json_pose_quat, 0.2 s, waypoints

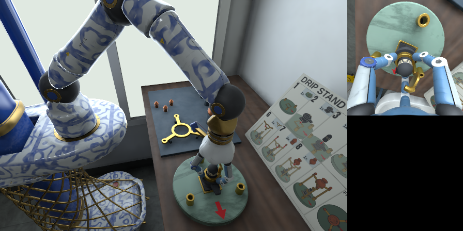R 480 -288 85, -1 -1 -100, 100 -9 -1, 39, tips 0 -28 146, 23 13 146, -24 14 146. Base. Camera 311 -586 574, 14 75 -64, 98 -19 -1
{"arm": {"position": [0.480, -0.288, 0.085], "rotation": [0.001, 0.738, 0.674, -0.005], "gripper": 0.039, "thumb": [0.000, -0.028, 0.146], "index": [0.023, 0.013, 0.146], "middle": [-0.024, 0.014, 0.146]}, "base": [0.000, 0.000, 0.000]}

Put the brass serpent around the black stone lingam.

{"arm": {"position": [0.480, -0.288, 0.084], "rotation": [0.000, 0.740, 0.672, 0.001], "gripper": 0.055, "thumb": [0.000, -0.035, 0.146], "index": [0.031, 0.017, 0.146], "middle": [-0.032, 0.019, 0.146]}, "base": [0.000, 0.000, -0.001]}
